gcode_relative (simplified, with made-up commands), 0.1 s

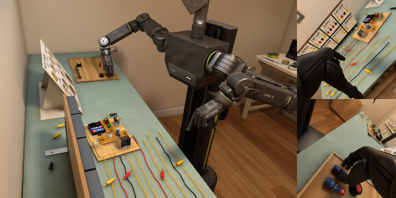R 240 -512 31, 0 0 -100, 28 96 0, 19, tips 13 23 105, 20 55 106, 5 55 105, -8 34 56, -18 33 50. L 378 360 182, 0 0 -100, -91 42 0, 60, tips 13 11 103, 13 -88 104, 5 -36 62, -9 -33 56, -18 -33 51. Base. Camera 1000 785 679, -57 -67 -48, -78 62 8

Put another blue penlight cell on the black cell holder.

T1 G91 G1 X0.0 Y0.0 Z0.0 A0.0 B0.0 C0.0 S19.3
T2 G91 G1 X0.0 Y0.0 Z0.0 A0.0 B0.0 C0.0 S60.3
